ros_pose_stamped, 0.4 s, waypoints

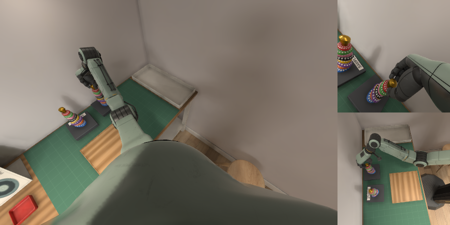R 722 407 214, 0 0 -100, 51 86 0, 26, tips 19 30 148, 31 75 150, 8 76 150, -13 48 80. Base. Camera 99 -8 780, 53 -7 -84, -13 -99 0
pose: {position: {x: 0.7220, y: 0.4071, z: 0.2138}, orientation: {x: 0.267, y: 0.964, z: 0.002, w: 0.001}}
gripper: {position: 0.0259}
thumb: {thumb_x: 0.0193, thumb_y: 0.0304, thumb_z: 0.1484}
index: {index_x: 0.0305, index_y: 0.0750, index_z: 0.1498}
middle: {middle_x: 0.0078, middle_y: 0.0758, middle_z: 0.1499}
ring: {ring_x: -0.0133, ring_y: 0.0482, ring_z: 0.0795}
base: {forward: 0.0000, left: 0.0000, turn_left: 0.000}

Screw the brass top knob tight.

pose: {position: {x: 0.7216, y: 0.4064, z: 0.2139}, orientation: {x: 0.419, y: 0.908, z: 0.002, w: 0.001}}
gripper: {position: 0.0063}
thumb: {thumb_x: 0.0213, thumb_y: 0.0484, thumb_z: 0.1444}
index: {index_x: 0.0296, index_y: 0.0682, index_z: 0.1479}
middle: {middle_x: 0.0078, middle_y: 0.0657, middle_z: 0.1468}
ring: {ring_x: -0.0133, ring_y: 0.0483, ring_z: 0.0755}
base: {forward: 0.0003, left: 0.0000, turn_left: 0.000}
